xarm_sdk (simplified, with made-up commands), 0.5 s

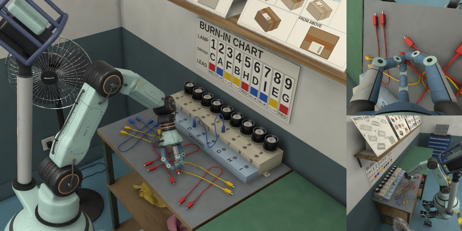R 398 -107 46, -18 -57 -80, 23 77 -59, 4, tips 0 -5 144, 12 4 145, -12 4 145. Base. Camera -354 -1086 1161, 49 65 -57, 80 -60 0
arm.set_servo_cartesian([398.5, -106.8, 45.9, -143.6, -0.2, 162.9])
arm.set_gripper_position(26)
arm.move_thumb(0.0, -5.3, 143.5)
arm.move_index(11.5, 3.7, 145.3)
arm.move_middle(-12.5, 4.0, 145.2)
base.move(0.0, 0.0, 0.0)

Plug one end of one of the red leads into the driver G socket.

arm.set_servo_cartesian([399.4, -45.5, 136.5, -157.0, -0.3, 150.0])
arm.set_gripper_position(38)
arm.move_thumb(0.0, 8.2, 135.1)
arm.move_index(-11.7, -6.4, 129.9)
arm.move_middle(10.4, -6.0, 130.5)
base.move(0.1, 0.0, 0.0)
